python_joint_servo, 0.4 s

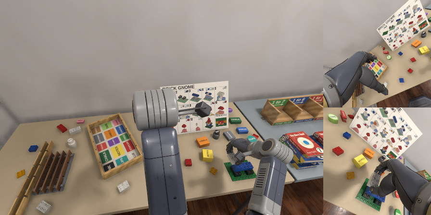R joints 34 16 6 91 23 -79 -42, 464 -406 113, 1 0 -100, 100 5 1, 42, tips 15 15 124, 24 73 125, 6 72 125, -10 43 56, -22 42 51. L joints -82 65 46 103 -67 -98 -1, 425 -49 381, 0 0 -100, -100 0 0, 96, tips 15 12 123, 21 -106 124, 4 -106 125, -13 -107 122, -28 -104 102. Torso joints 650. Base. Camera 116 -15 760, 75 -12 -65, -15 -99 0
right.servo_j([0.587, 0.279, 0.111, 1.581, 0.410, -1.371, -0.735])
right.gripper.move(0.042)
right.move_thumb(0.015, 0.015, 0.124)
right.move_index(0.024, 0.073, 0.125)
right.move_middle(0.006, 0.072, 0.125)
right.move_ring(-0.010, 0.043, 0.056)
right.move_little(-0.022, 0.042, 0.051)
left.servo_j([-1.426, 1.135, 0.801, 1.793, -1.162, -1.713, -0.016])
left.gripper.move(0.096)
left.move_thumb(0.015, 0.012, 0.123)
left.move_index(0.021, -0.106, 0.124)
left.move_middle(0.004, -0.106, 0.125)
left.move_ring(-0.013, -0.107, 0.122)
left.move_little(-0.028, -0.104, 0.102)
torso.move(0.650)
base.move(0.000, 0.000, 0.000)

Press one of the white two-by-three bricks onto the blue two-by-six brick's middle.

right.servo_j([0.690, 0.328, 0.172, 1.495, 0.426, -1.388, -0.845])
right.gripper.move(0.028)
right.move_thumb(0.016, 0.032, 0.121)
right.move_index(0.023, 0.064, 0.123)
right.move_middle(0.006, 0.063, 0.122)
right.move_ring(-0.011, 0.044, 0.055)
right.move_little(-0.021, 0.042, 0.051)
left.servo_j([-1.425, 1.135, 0.801, 1.795, -1.161, -1.713, -0.018])
